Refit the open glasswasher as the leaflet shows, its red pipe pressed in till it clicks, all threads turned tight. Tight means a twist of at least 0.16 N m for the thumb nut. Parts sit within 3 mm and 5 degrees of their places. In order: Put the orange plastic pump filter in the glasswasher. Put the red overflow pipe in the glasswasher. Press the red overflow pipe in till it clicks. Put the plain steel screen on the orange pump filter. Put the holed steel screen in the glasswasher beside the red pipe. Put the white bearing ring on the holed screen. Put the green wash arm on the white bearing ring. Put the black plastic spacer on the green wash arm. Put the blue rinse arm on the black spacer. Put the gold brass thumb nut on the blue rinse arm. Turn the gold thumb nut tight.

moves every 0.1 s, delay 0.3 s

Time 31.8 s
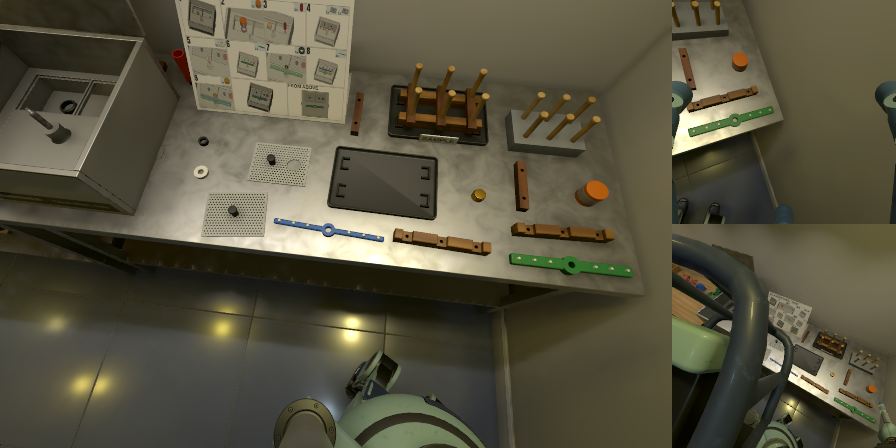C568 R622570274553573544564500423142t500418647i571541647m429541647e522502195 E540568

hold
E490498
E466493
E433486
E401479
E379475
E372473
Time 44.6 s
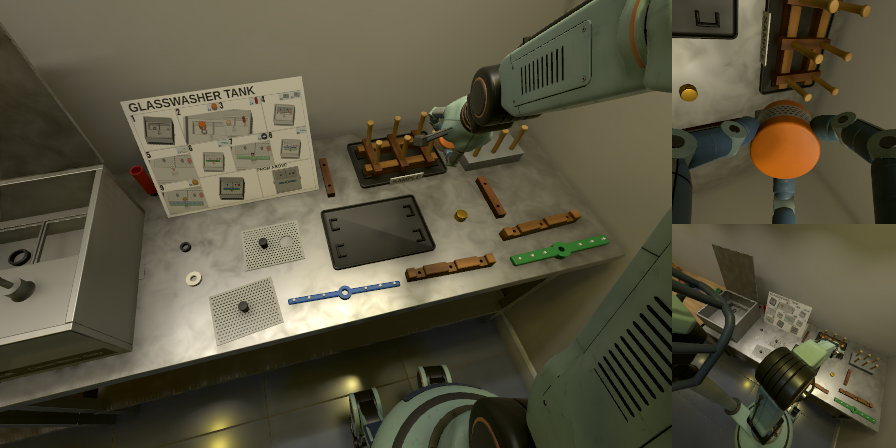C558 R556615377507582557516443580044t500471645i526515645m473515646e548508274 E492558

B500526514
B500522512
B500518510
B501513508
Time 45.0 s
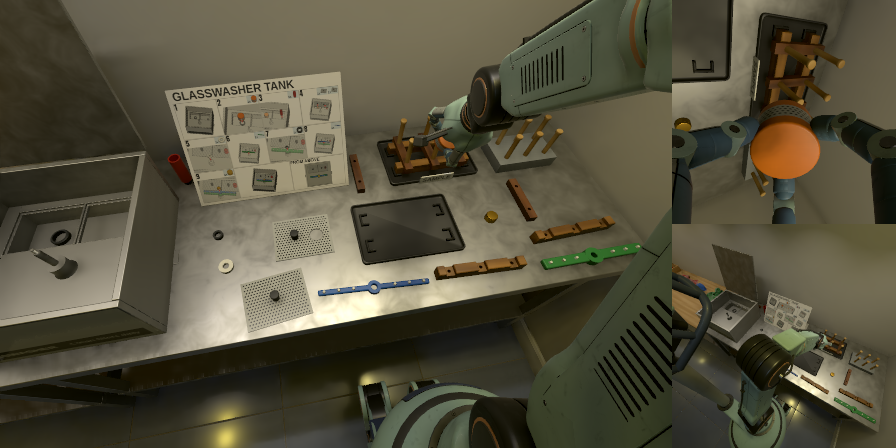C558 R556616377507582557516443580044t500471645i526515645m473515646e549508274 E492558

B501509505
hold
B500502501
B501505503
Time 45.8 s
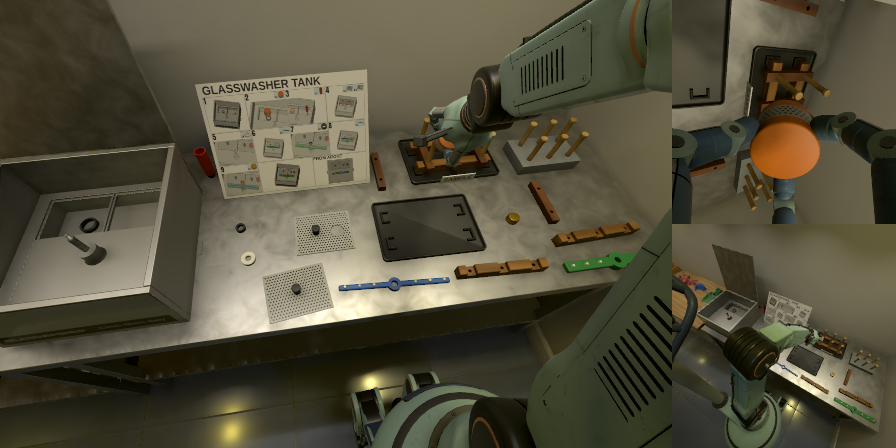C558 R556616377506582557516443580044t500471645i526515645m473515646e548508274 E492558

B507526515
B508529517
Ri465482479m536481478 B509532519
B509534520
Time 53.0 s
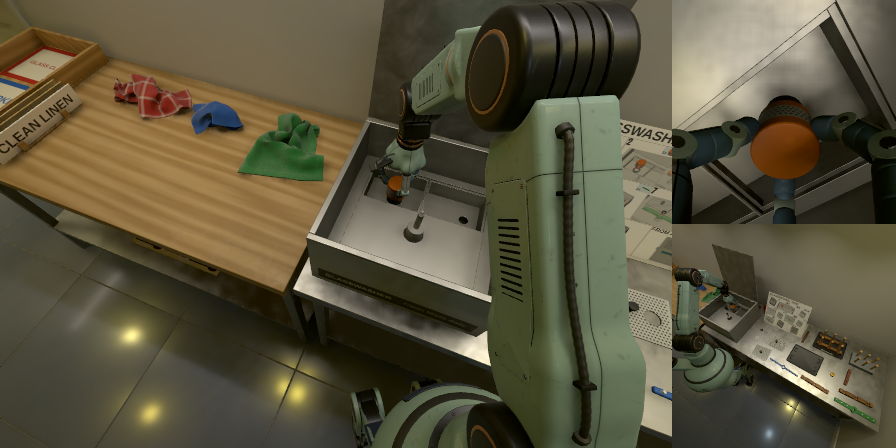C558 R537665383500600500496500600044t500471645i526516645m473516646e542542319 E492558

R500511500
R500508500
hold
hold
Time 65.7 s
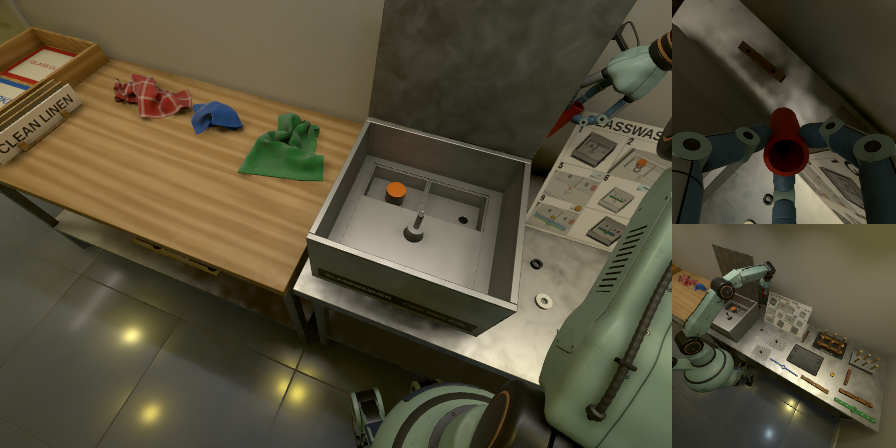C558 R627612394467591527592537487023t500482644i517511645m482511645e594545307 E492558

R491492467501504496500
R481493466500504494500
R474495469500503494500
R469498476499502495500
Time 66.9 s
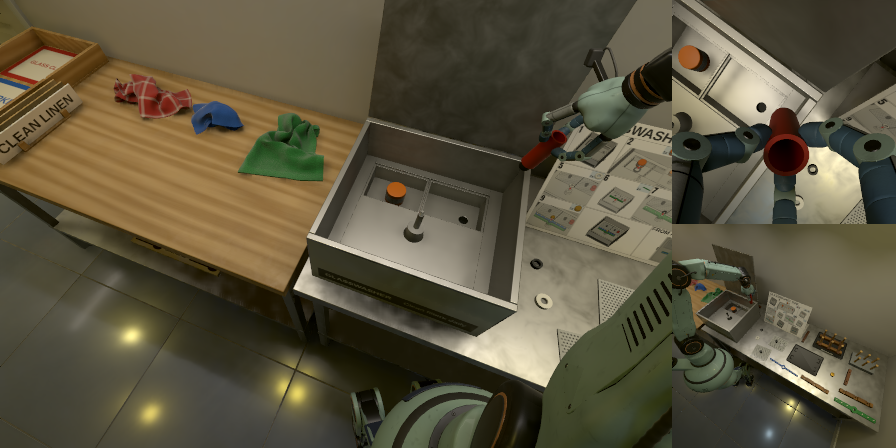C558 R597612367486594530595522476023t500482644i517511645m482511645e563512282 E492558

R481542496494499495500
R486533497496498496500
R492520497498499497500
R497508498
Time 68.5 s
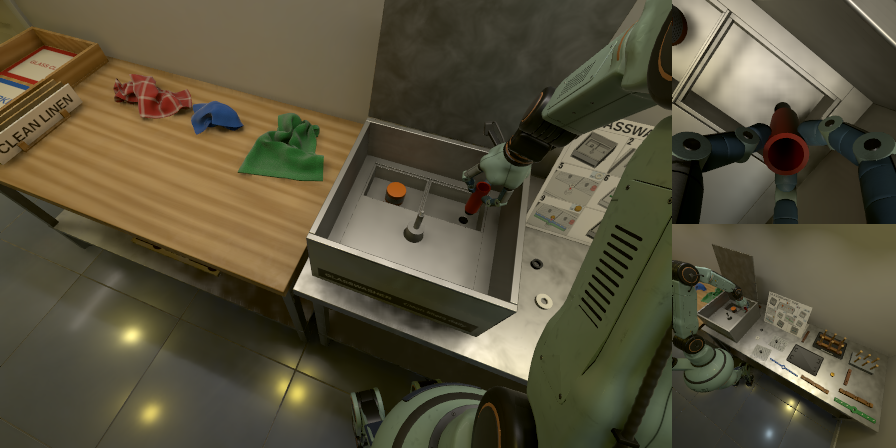C558 R581649366497598519597507477023t500481644i518510645m484512645e562523299 E492558

R500519500i454473449m544473448
R500520500t500540468i453475450m544473451
R500526501
R500523503m543473454
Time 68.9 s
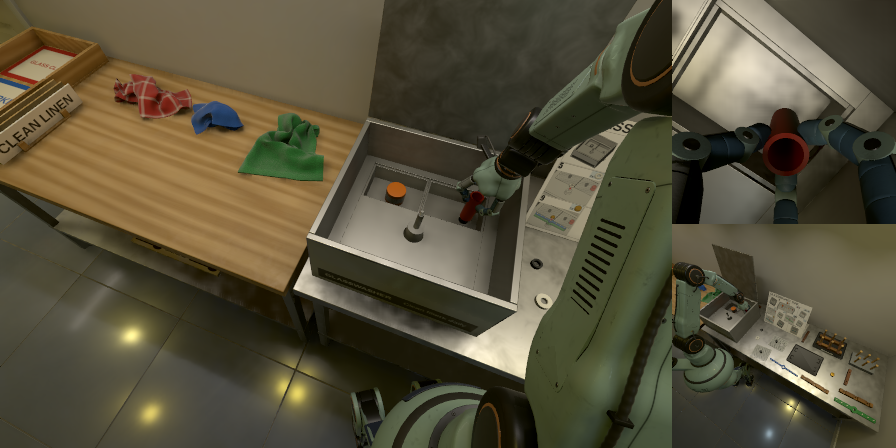C558 R582657367498598520597507477023t500481644i519509644m484511644e564526304 E492558

hold
R499512503
hold
R500512503
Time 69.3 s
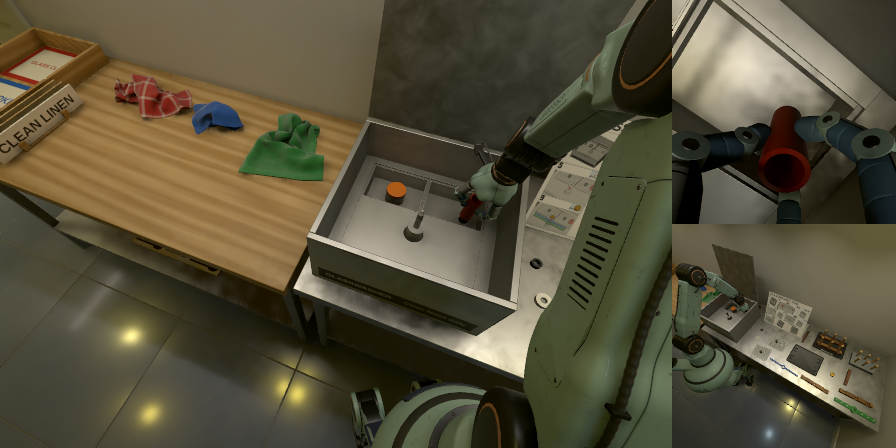C558 R582660366498598519597507477023t500481644i520506644m486514642e564528306 E492558

R500515503
R500518503
hold
R500517503
Rt500540469i452479452m541470455
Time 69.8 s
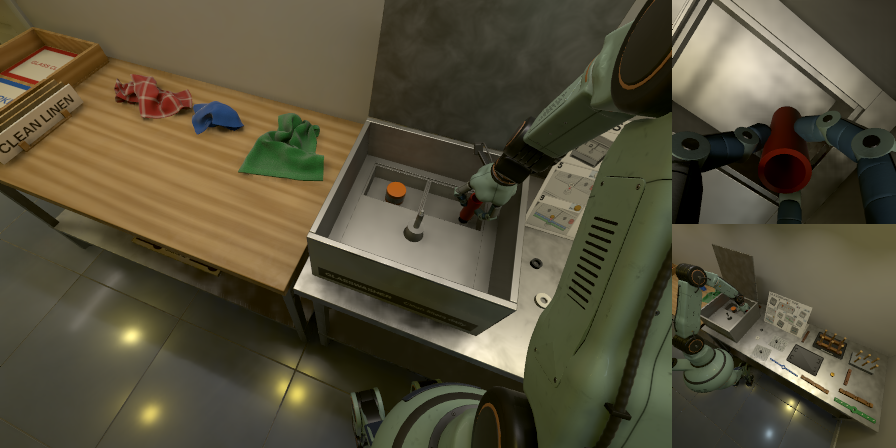C558 R582661366498598520597507476023t500481644i520505644m486514642e565529307 E492558

hold
R500516504
R500519504
R500522504
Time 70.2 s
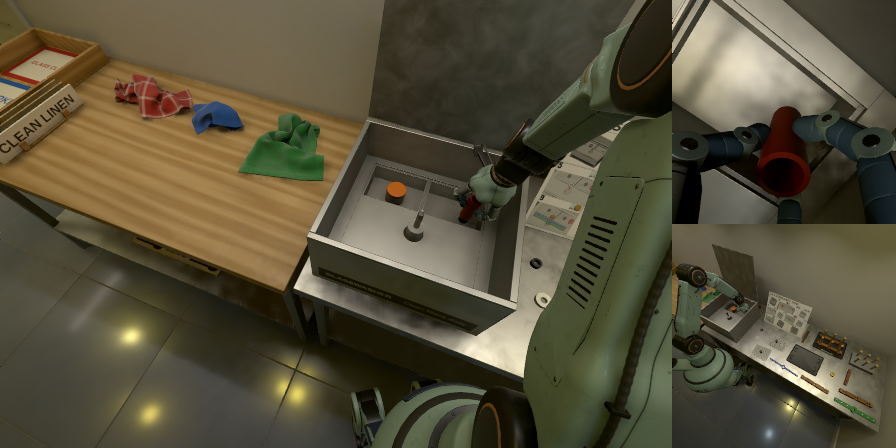C558 R582661366498598520597507476024t500481644i520504643m487514642e565529307 E492558

hold
Ri452483455
Rt500527479i464499472m530459459
Rt500525481i466501475m528458460
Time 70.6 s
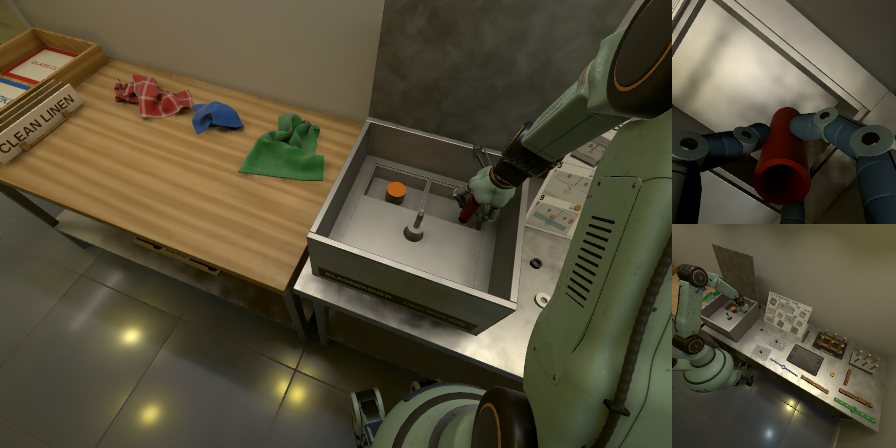C558 R582664366498598519597507476018t500492639i510486634m497526639e565530308 E492558

hold
R500506502
R501503502t500524482i467503476m525460465
R502501502t500521486i470505482m522462472
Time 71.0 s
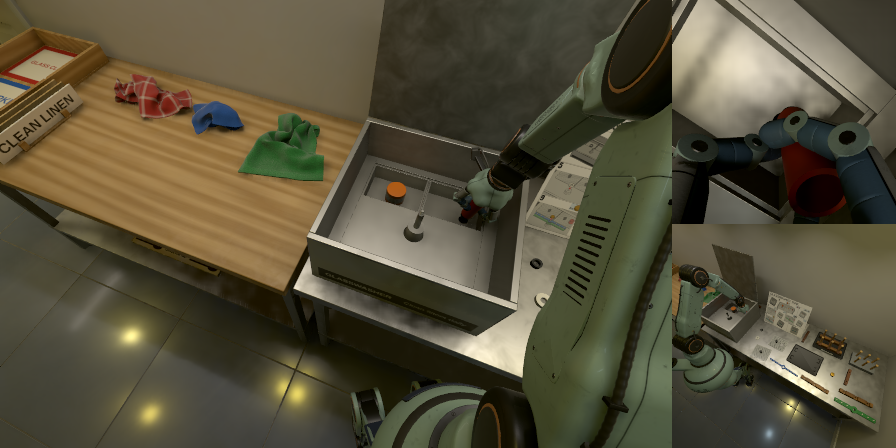C558 R582665366498598519597506476019t500492639i510484633m500526639e565531308 E492558

R501499501t500516490i475508488m516465480
R500498500t500512493i480511494m511468486
R500497499t500507496i485514498m506472491
Rt500501499i492517502m500476496
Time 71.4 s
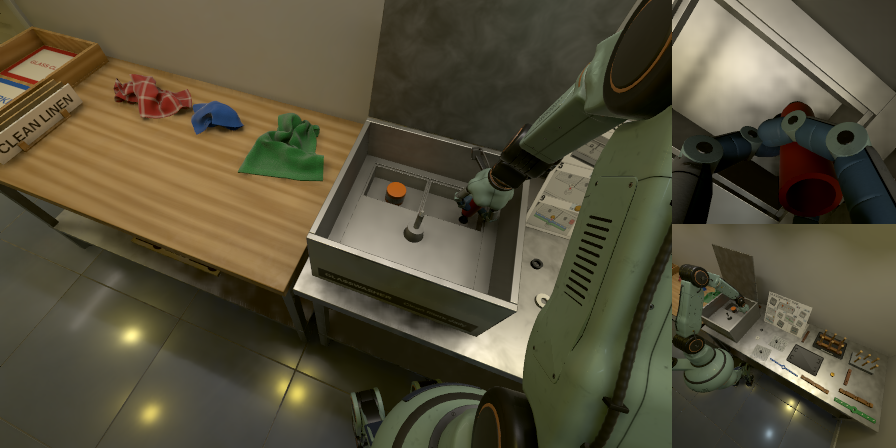C558 R582664365498598519597507477019t500492641i510483634m500525639e565530307 E492558

R500499500t500496502i498520506m495481500
Rt500491504i504521508m492487502
Ri505517507m497492500
Rt500497503i502512506m501493501
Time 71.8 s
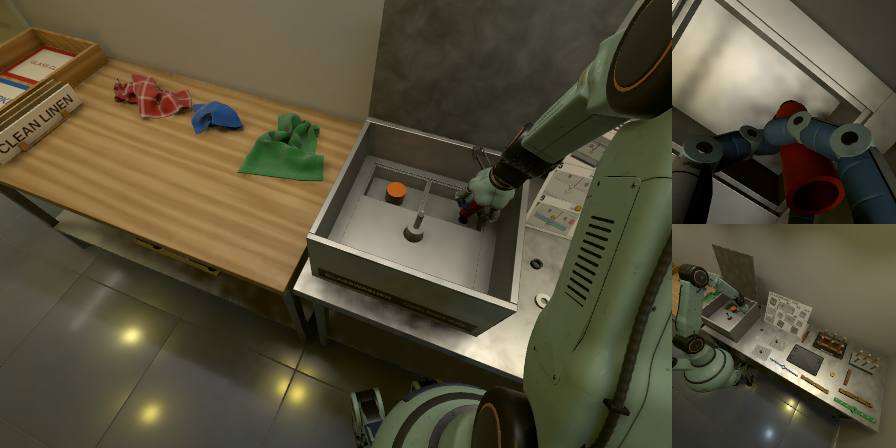C558 R582663365498598519597507477018t500489642i513490638m489520645e565530307 E492558

Rt500499502i501509505
Ri500510504
Rt500498500i501511504m499500500
R501499501499501500500t500487500i515517503m488506500
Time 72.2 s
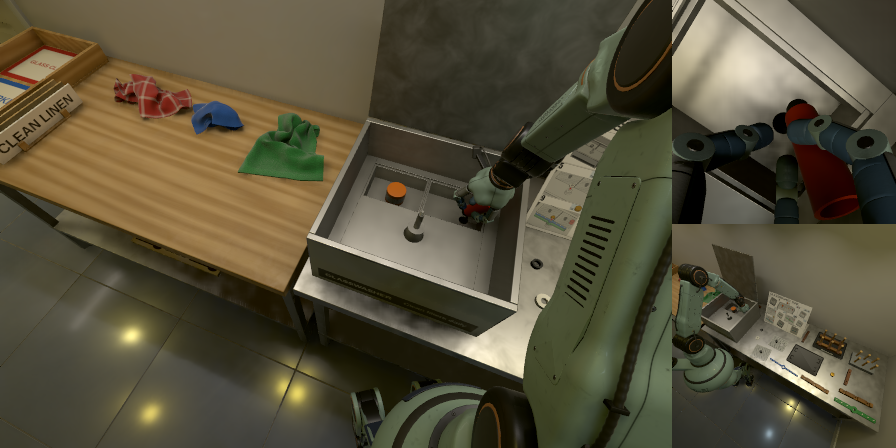C558 R581663365498598519597507477018t500483646i516502645m485510647e565529306 E492558

R502494502497503498500t500486500i518520502m488507500
R502491503496505497500i517520501
R502491501497506496500i509516499
R502493500497506496500i500503499
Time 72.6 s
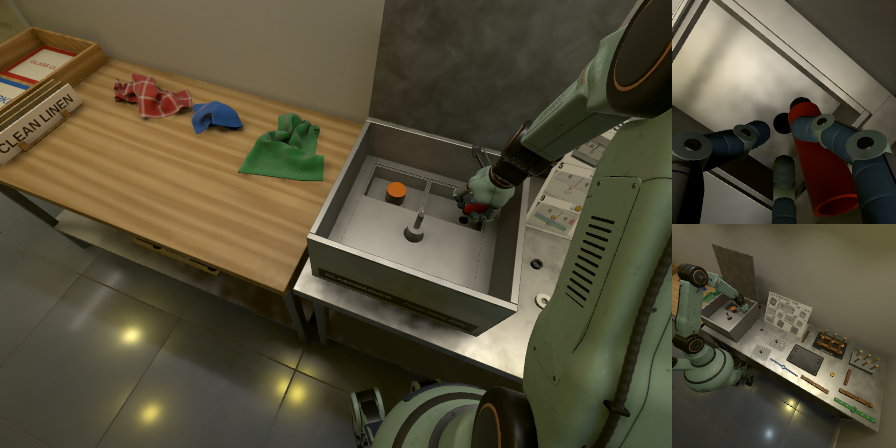C558 R581662366499598518597505475039t500472647i527510648m477513647e564529306 E492558

R502496500496506496500i495495499
R504497500497505496500i494492500
R504499499498504497500i495494500
R503500498
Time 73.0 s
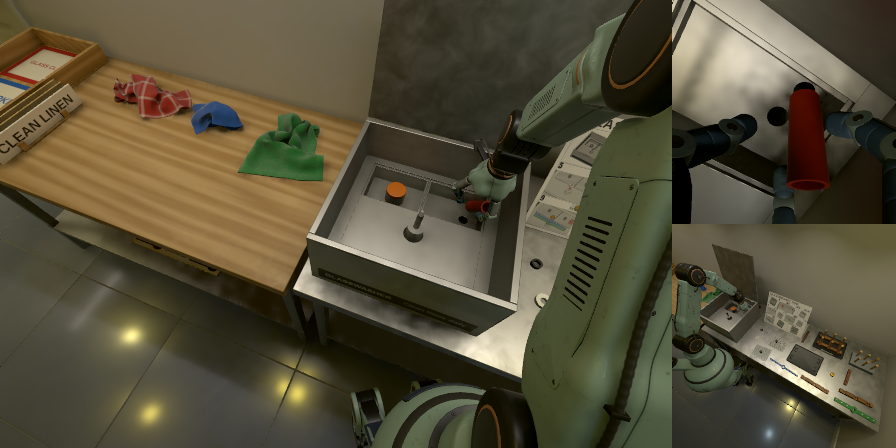C558 R582659366506599513594499467052t500468647i533522647m473516647e562528306 E492558

hold
hold
Rt500502500i498499500m502499500
R501502500501500500500t500505499i494496498m506496498
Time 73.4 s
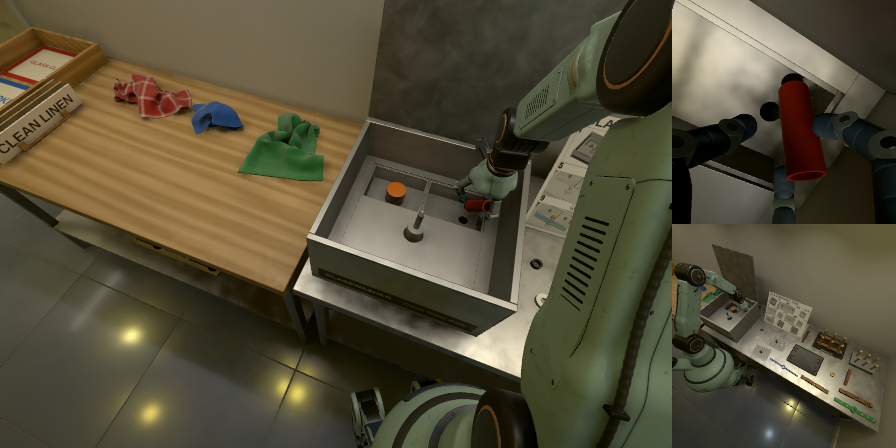C558 R584659366509599511593496463048t500468647i528517647m473516647e562528306 E492558

R502504501502500500500t500516494i480488491m521488491
R503504502503500500500t500506498i492495497m508495497
R503503502504500500500t500513495i481490491m518491491
R504502503504500500500t500493504i502504502m496506503
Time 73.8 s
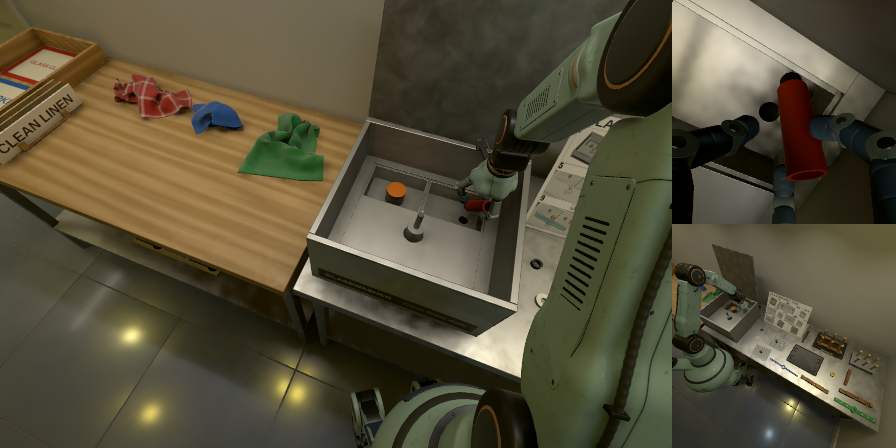C558 R584659366509599512593496463035t500474645i523513645m478512645e562529306 E492558

R506501503503500500500m495508503
R506501503503500500500t500490504i503506503m494509504
R506500502m497506502
R505499501502500500500i500501500m500501500
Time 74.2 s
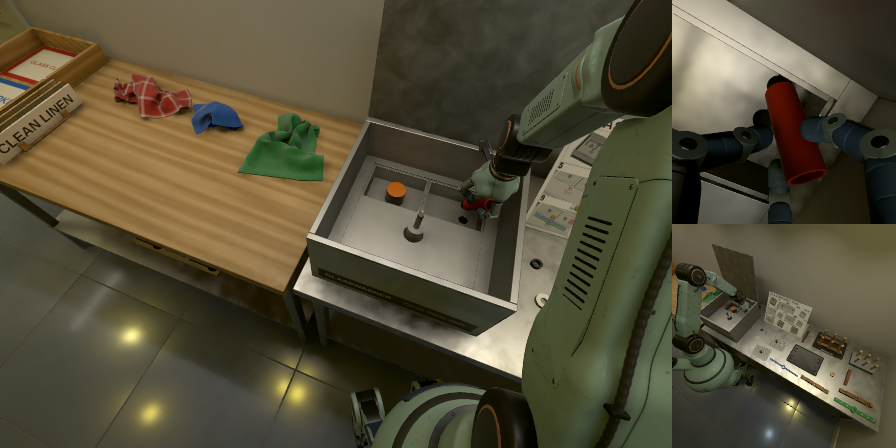C558 R586660367509598517593498463035t500476646i523512646m477512646e563528306 E492558

R504499501i499499499m502498499
hold
hold
hold
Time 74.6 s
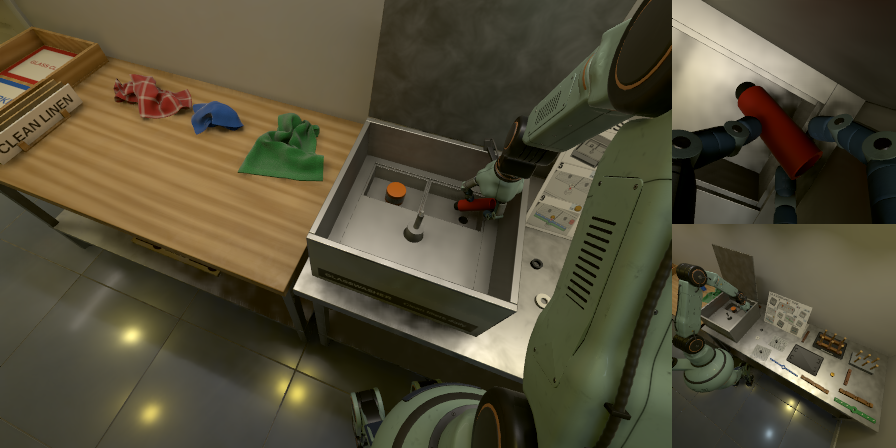C558 R588660368509598520593499463041t500472647i524515647m475516647e564528305 E492558

hold
R500502499
R499504499
R498505500
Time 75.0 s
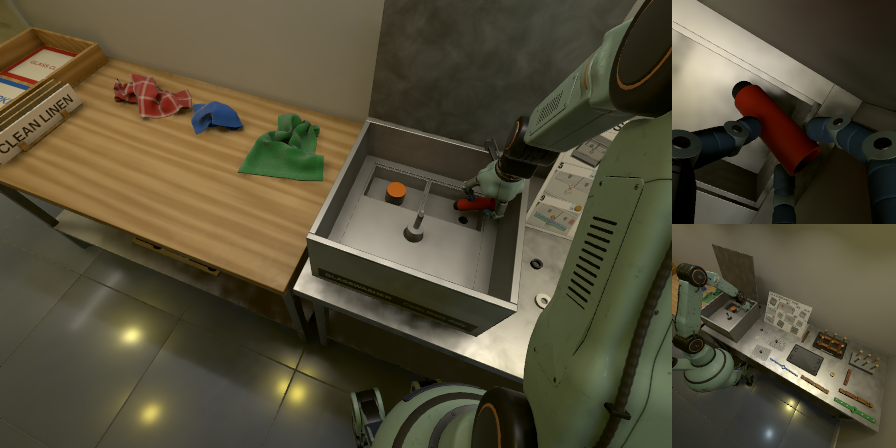C558 R588660368509598520593499463040t500472647i524514647m476514647e564528305 E492558

R498504501
hold
hold
Rm499501501
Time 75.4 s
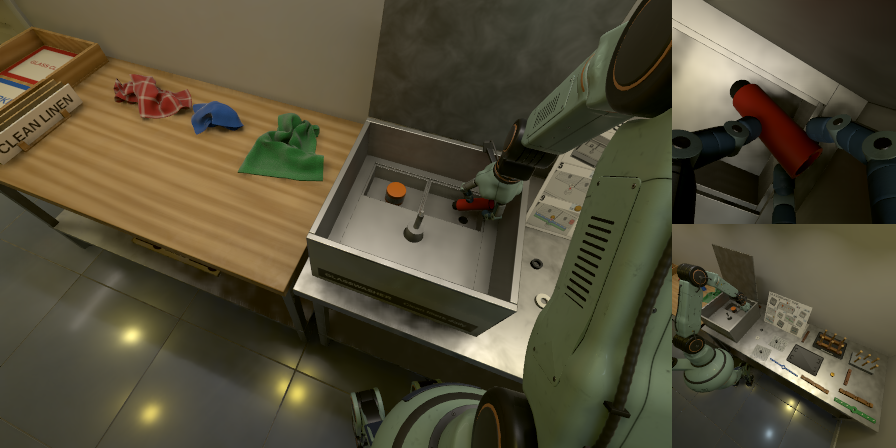C558 R588661368509598520593499463039t500472647i524514647m477513646e564529306 E492558

R500501500
Ri496497500m502500500
Rm504499501
Ri496497500
Ri496497500m504499501
Ri495498500m505499500
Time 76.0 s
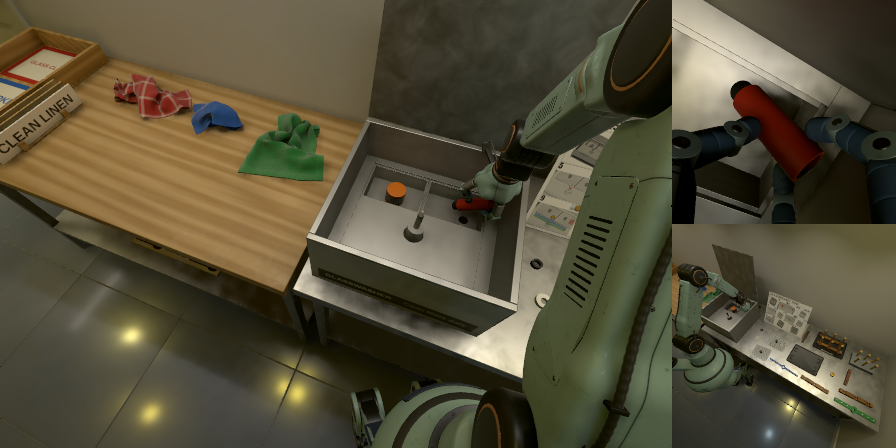C558 R588662368509598520593499463037t500472647i522513647m477513647e564529306 E492558

Rm507498499
Ri493499499m509497498
Ri490499497m509497497
Ri489500497
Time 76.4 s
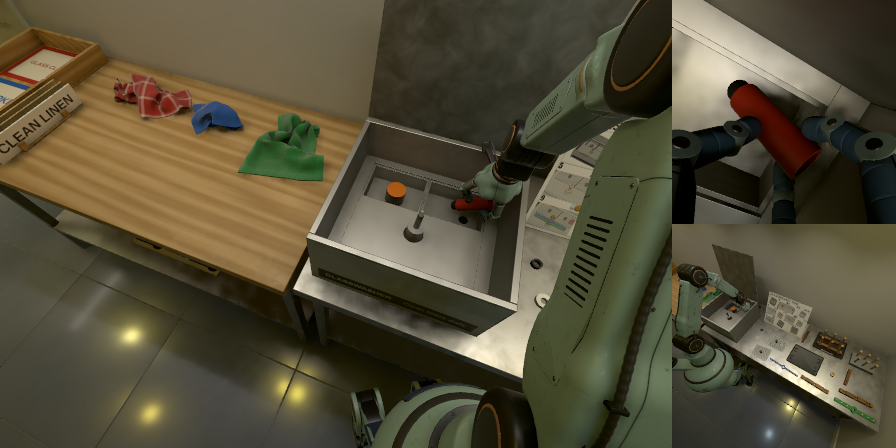C558 R588661368509598520593499463035t500472647i522511648m479512648e564529306 E492558

Ri489501497
Ri489501497m509499497
hold
Rm510501497
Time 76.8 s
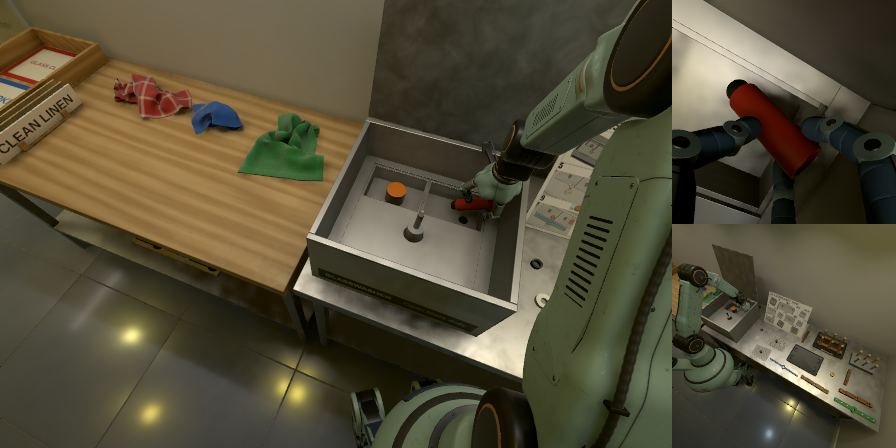C558 R588662368509598520593499463035t500472647i521512648m479511648e564529307 E492558

hold
R500498500
R500495500499500499500
R499493499498499496500
R498493500497498493500
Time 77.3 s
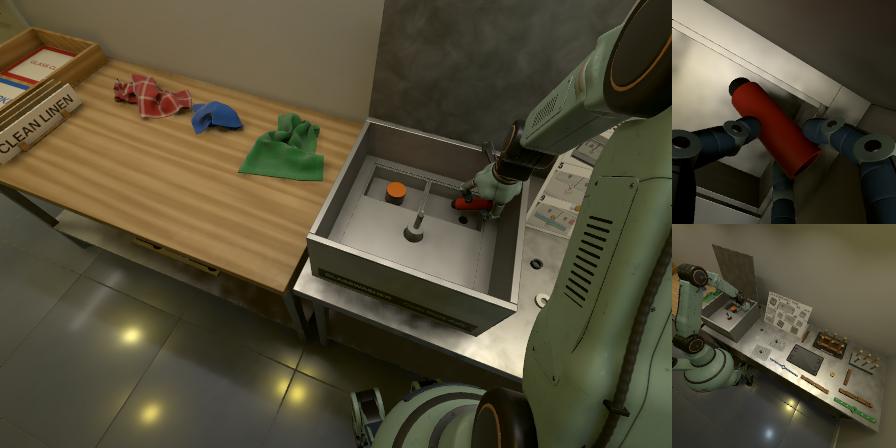C558 R588661368509598520593499463035t500472647i521513648m479512648e564529306 E492558

R497493500495498491500
R496493500493497489500
R495494500492497487500
R494495500492497486500
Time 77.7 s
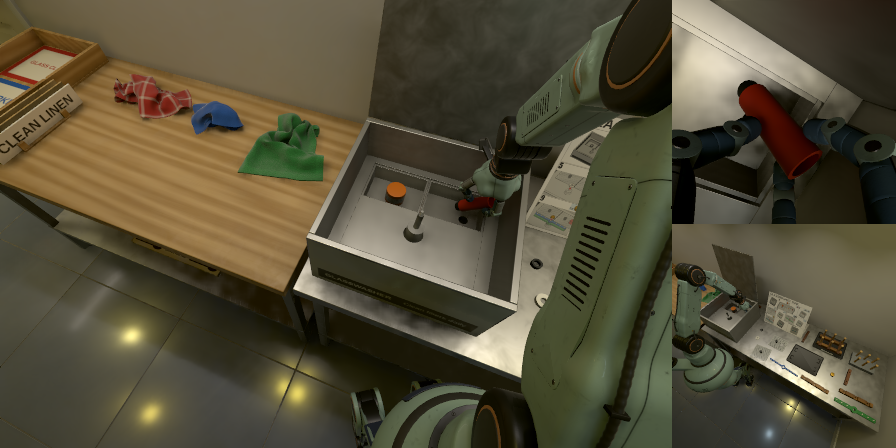C558 R587658368517597516593490466035t500472647i521514648m479512648e561528306 E492558

R494496500492496485500
R494497500492496485500
R493498500492496485500
R492498499492496485500
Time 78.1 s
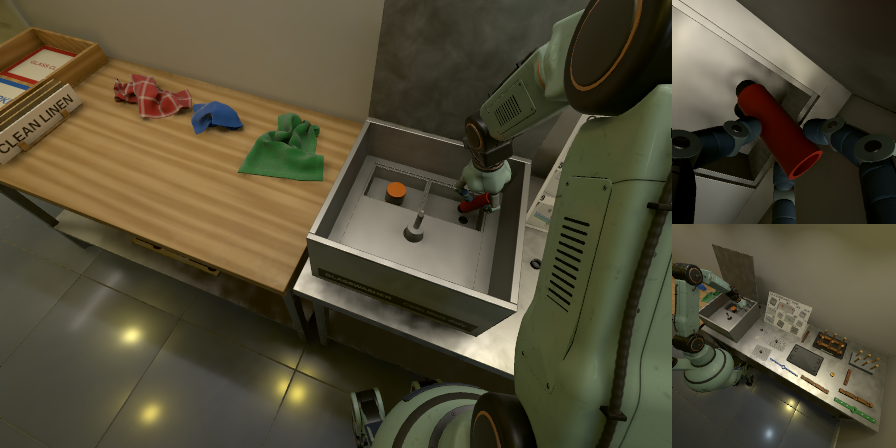C558 R585656367536593506591467473035t500472647i521514648m479512648e554530308 E492558

R492499499492496485500
R492499499492497486500
R493500499493497486500
R494501499493497487500
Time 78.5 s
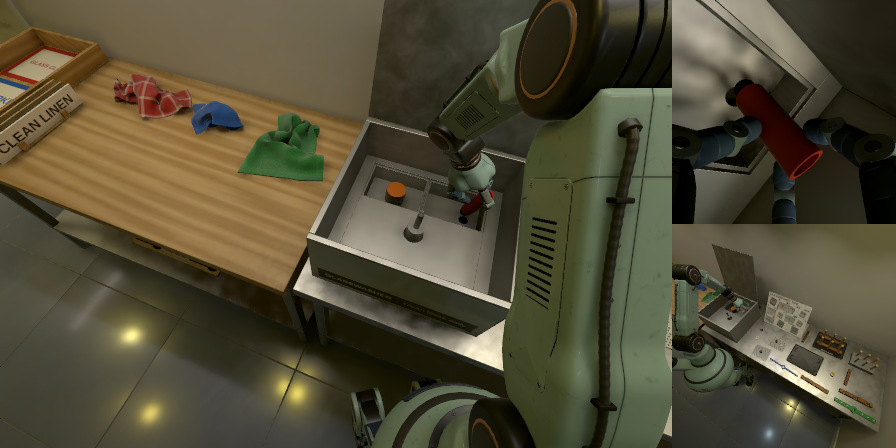C558 R582655367555583498582445484035t500472647i521514648m479512648e547534313 E492558

R494502499494497490500
R495501499496498493500
R498500499498499496500
hold
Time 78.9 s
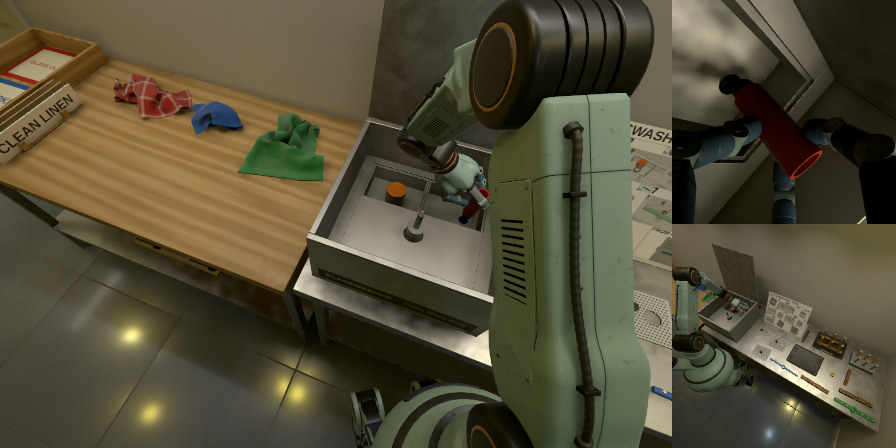C558 R580655366570571493571430494035t500472647i521514648m479512648e541540317 E492558

hold
hold
hold
R500501499
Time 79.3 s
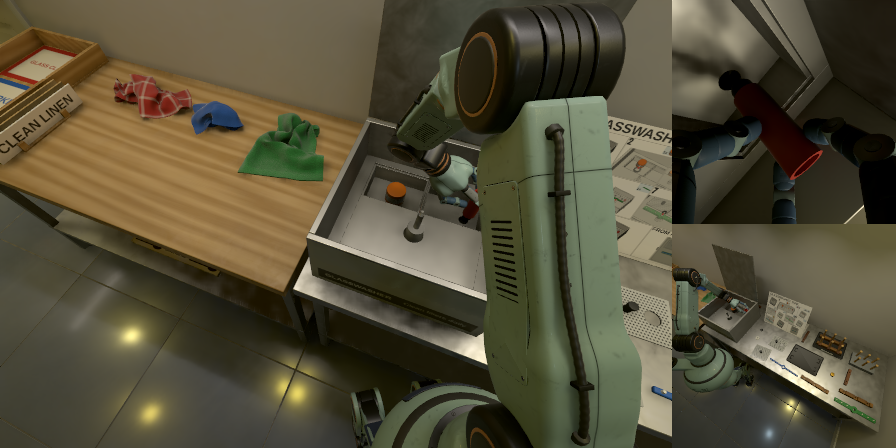C558 R579655366573568493568427496035t500472647i521514648m479512648e540542318 E492558

hold
hold
hold
R499502500
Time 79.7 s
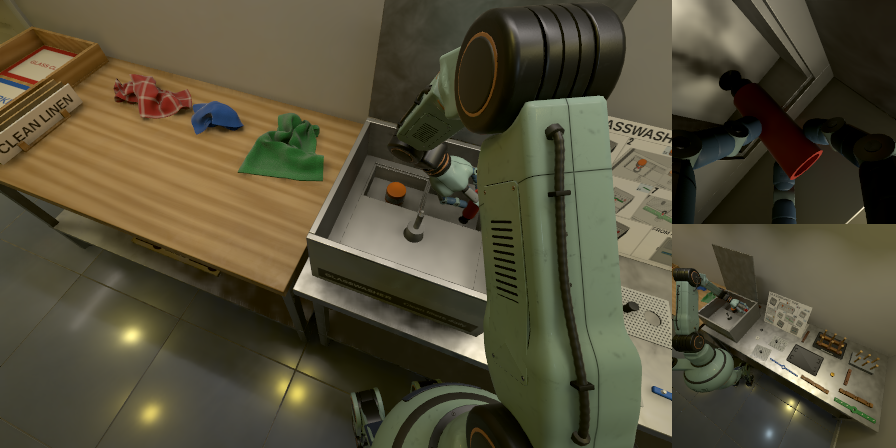C558 R579655366572569493568427496035t500472647i521514648m479512648e540542318 E492558

R498503500
R497504500
R498505500
hold
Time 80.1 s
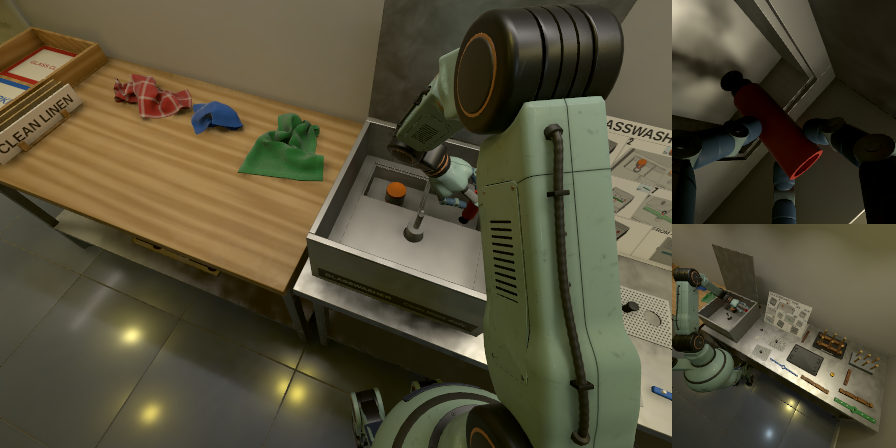C558 R579656366572569493568427496035t500472647i521514648m479512648e540542318 E492558

hold
hold
R499501499
R499502499
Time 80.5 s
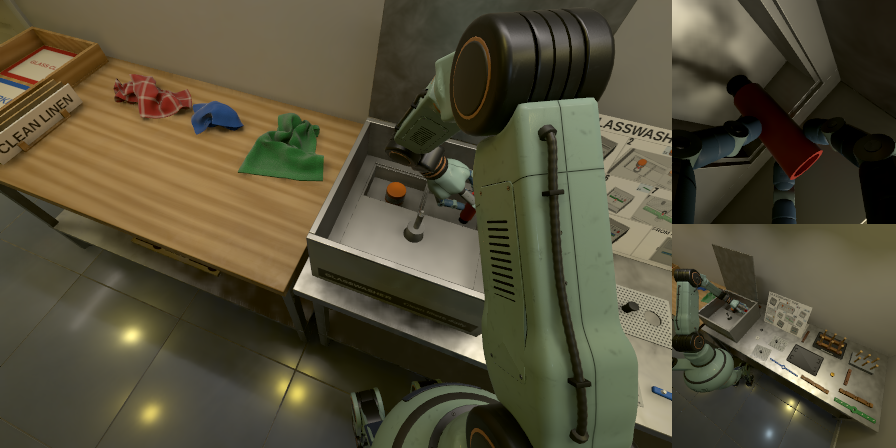C558 R578657366572569493568427496035t500472647i521514648m479512648e539543319 E492558

R499503499
R500503500
R500504500
R500505500
R500504500
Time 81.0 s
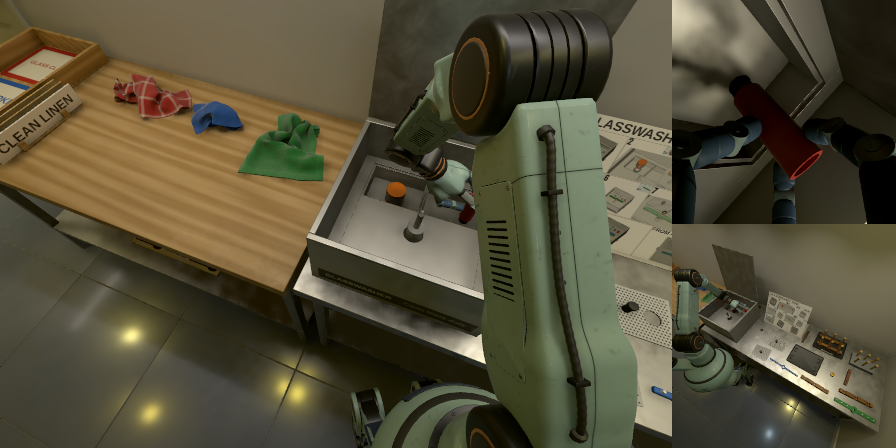C558 R578658366572569493568427496035t500472647i521514648m479512648e539544319 E492558

R500503500
R500503500
R500503500
R500502500
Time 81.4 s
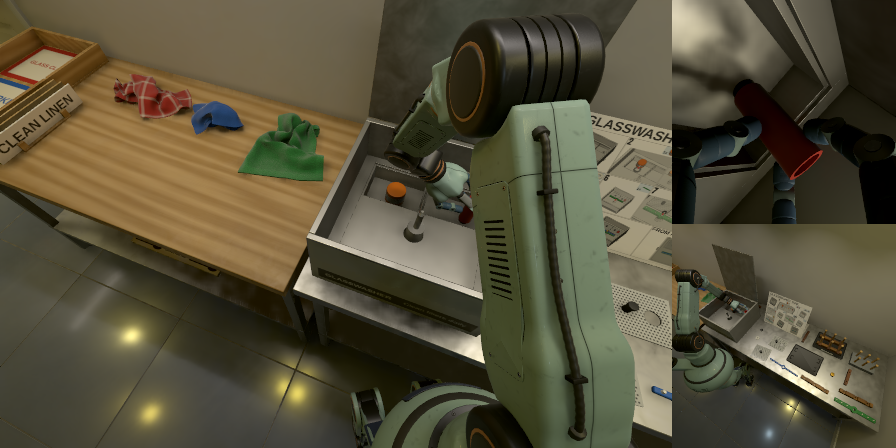C558 R578660366572569493568427496035t500472647i521514648m479512648e539545320 E492558

hold
hold
Ri492499498m502499499
R501500500500500502500i497500499m501500499
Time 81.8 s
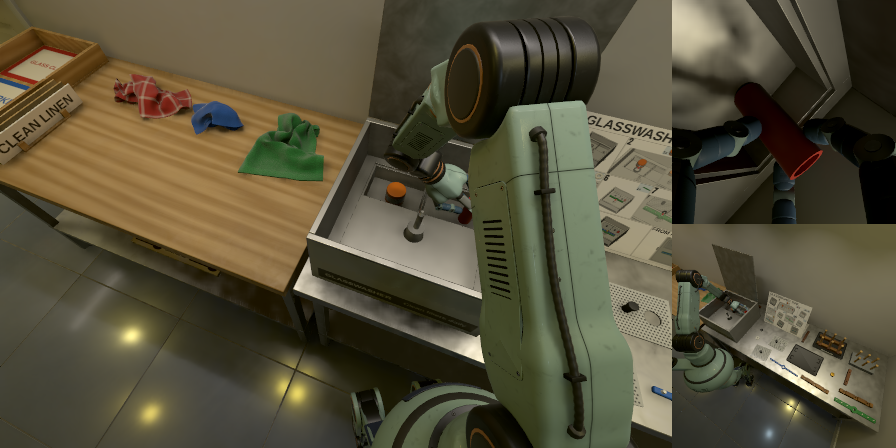C558 R578661366572569493569427496035t500472647i521514648m479512648e539546321 E492558

R503499500500499507500t500499500i501501500m499501500
R505499500500498512500t500496500i504502500m499502500
R506498500501498514500t500494500i505503500m497503500
R506498499501498515500t500493500i511505499m491507499
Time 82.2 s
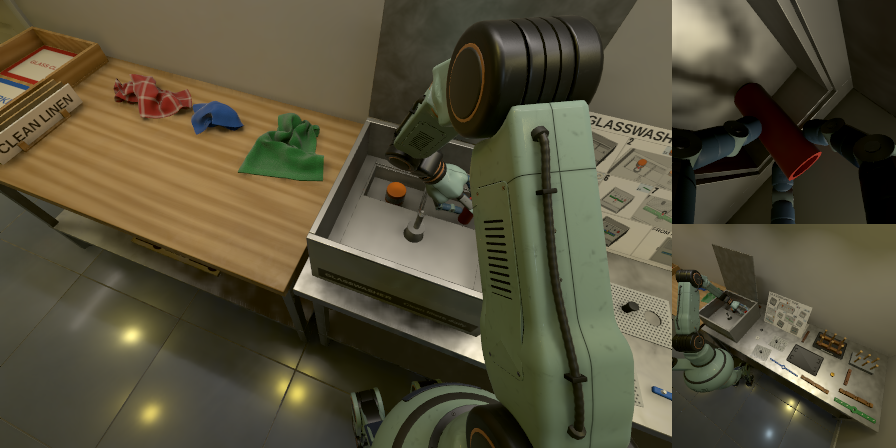C558 R579661365569572493572430496037t500471647i521514648m477512648e541544320 E492558

R505498499500498516500t500498500i508503499m493505499
R505499500500497516500i504501499m496503499
R505499500501497516500i500499499m499500499
R504499500501498516500
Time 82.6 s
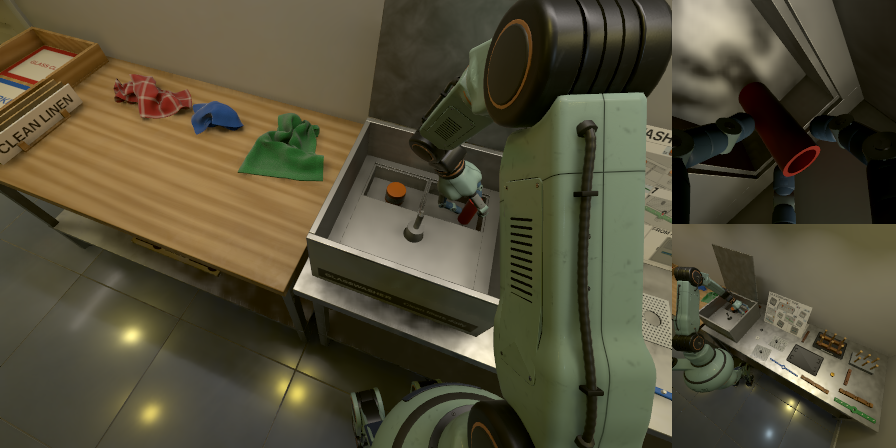C558 R581661365552585495585448498053t500465647i529518648m471517648e547537315 E492558

R502499500500498515500m500499499
R501500500500498515500
R501500500501498516500
R501499500501497516500
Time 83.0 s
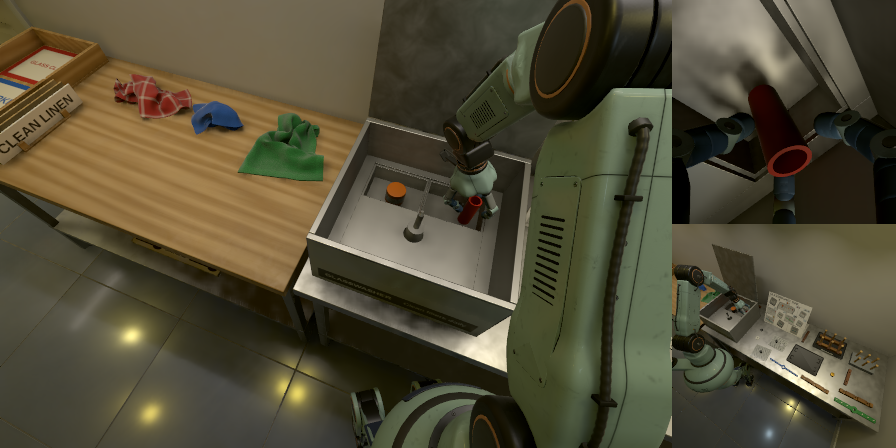C558 R581661366531595498595469501052t500466647i530517647m470517647e554533312 E492558

R501499500501497516500
R501500500501498515500
R501500501500498510500
hold
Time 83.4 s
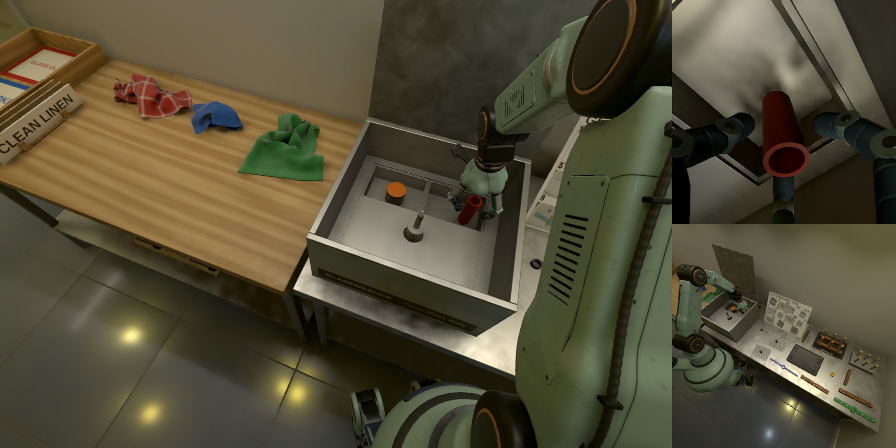C558 R582660366509600500600491504052t500466647i530517647m470517646e561532310 E492558

hold
hold
R499502499t500507500i494497500m505498501
R499504499t500513500i489494500m510495501
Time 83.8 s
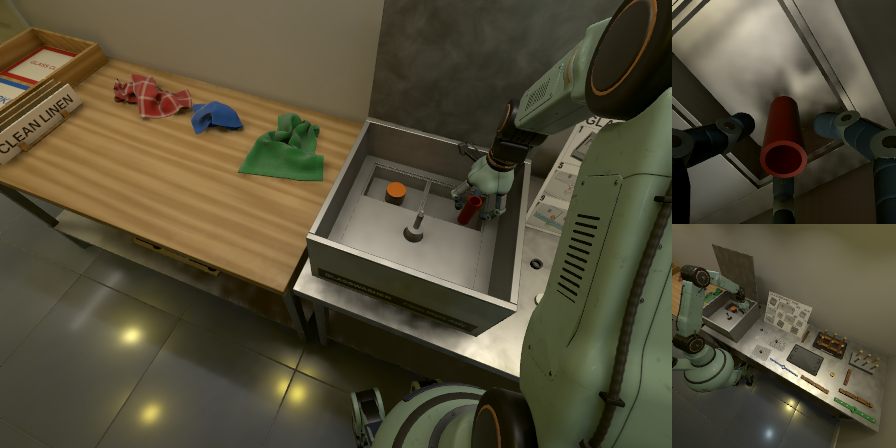C558 R582660366500600500600500506052t500466647i530517647m470517646e564533310 E492558

Rt500513500i489494500m510494500
Rt500506499i490494499m511494499
Rt500506499i495497499m506497499
Rt500502499i499499499m501500499
